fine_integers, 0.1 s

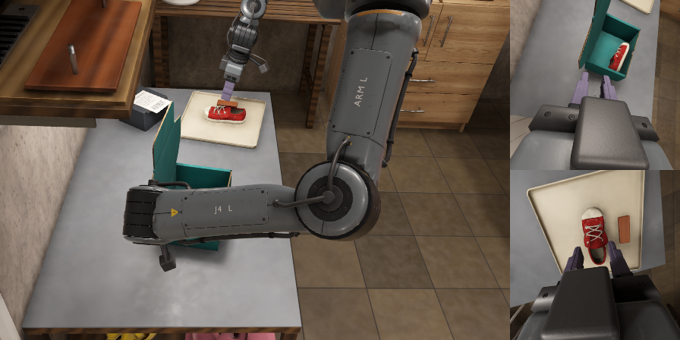R 186 -439 110, 20 -5 -98, -25 -97 0, 48. L 369 186 213, -1 -72 -70, -100 0 2, 26. Base. Camera 314 908 964, -13 -74 -66, -99 11 8
18621,-43858,10980,30750,-3876,3184,4792,36898,18595,21258,17550,-17340,7199,2566,0,0,0

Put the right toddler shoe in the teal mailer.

18528,-43750,8579,30734,-4015,3187,8192,36870,18661,21258,17554,-17342,7192,2566,-7,0,0
